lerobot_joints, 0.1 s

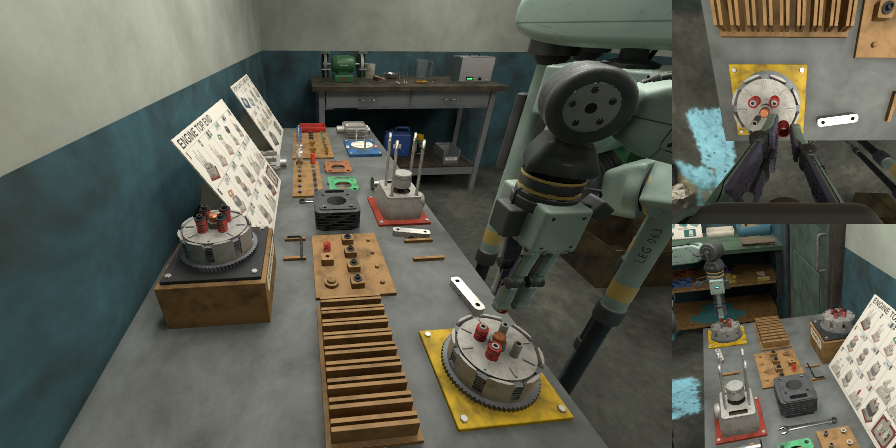R joints -79 102 62 137 -119 -98 -28, 507 27 132, 0 -1 -100, -59 -81 1, 15. Torso joints 595. Base. Camera 903 116 431, -58 -64 -51, -75 67 1
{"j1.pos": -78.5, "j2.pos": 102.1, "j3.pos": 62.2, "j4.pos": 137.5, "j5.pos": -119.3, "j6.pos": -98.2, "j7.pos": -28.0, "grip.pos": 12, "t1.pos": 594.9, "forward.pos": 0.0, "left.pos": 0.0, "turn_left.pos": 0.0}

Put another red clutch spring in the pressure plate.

{"j1.pos": -80.0, "j2.pos": 100.7, "j3.pos": 63.5, "j4.pos": 137.4, "j5.pos": -117.2, "j6.pos": -98.7, "j7.pos": -25.9, "grip.pos": 8, "t1.pos": 595.2, "forward.pos": 0.0, "left.pos": 0.0, "turn_left.pos": 0.0}
